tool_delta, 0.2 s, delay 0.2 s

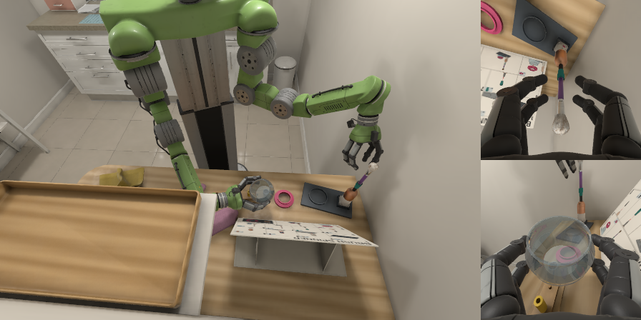R 62 786 410, 94 15 29, 27 12 -95, 91, tips 19 -55 147, 18 52 147, -18 46 147, -18 -49 147. L 417 646 451, 10 90 -42, 98 -1 21, 42, tips 18 29 146, 18 -29 147, -18 -29 147, -18 29 147. Base. Camera 1706, -2 81 59, 100 3 0

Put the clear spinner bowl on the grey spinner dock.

R515521628488480498485t499509500i501484500m501487499r501514499 L500500500500500500501t500500500i500500500m500500499r500500500 B500500500
